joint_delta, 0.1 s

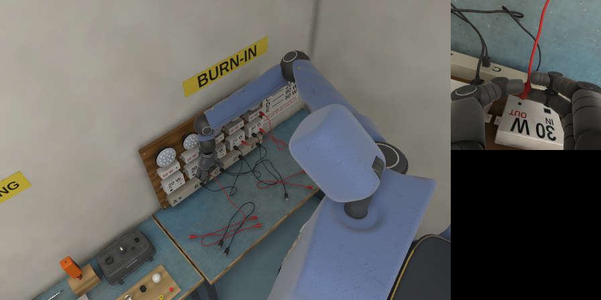R joints 90 42 -115 99 -62 -14 53, 783 -290 159, 15 -4 -99, -4 100 -5, 5, tips 0 -14 158, 15 14 159, -15 14 161. Torso joints 918. Base. Camera 8 395 1424, 47 -50 -73, -78 -61 -8

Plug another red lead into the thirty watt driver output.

R499501500496508495485495t500508496i500494497m500491496
